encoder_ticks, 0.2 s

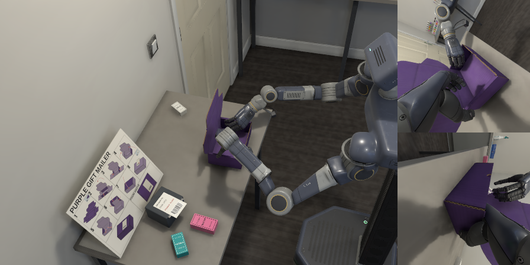R joints 38 45 -65 77 64 -42 -96, 650 -105 900, 80 -2 -60, -2 100 -6, 4, tips 13 39 123, 21 58 123, 4 58 125, -13 58 121, -28 59 109. L joints 26 63 -51 70 70 -77 -71, 620 106 978, 40 5 -92, -1 100 5, 60, tips 15 -9 125, 21 -84 125, 4 -84 125, -12 -84 121, -28 -87 109. Torso joints 588. Base. Camera 172 1191 2377, 30 -60 -74, -93 -35 -9
2480,2559,1305,2924,2772,1572,960,4,13,39,123,21,58,123,4,58,125,-13,58,121,-28,59,109,2349,2761,1463,2844,2845,1168,1244,60,15,-9,125,21,-84,125,4,-84,125,-12,-84,121,-28,-87,109,588,0,0,2048

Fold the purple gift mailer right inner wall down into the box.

2473,2561,1308,2881,2854,1583,853,0,13,40,123,21,58,123,4,58,125,-13,59,121,-28,60,109,2408,2657,1413,2945,2744,1306,1212,52,15,-13,125,21,-79,125,4,-80,126,-12,-80,121,-28,-82,109,588,0,0,2048
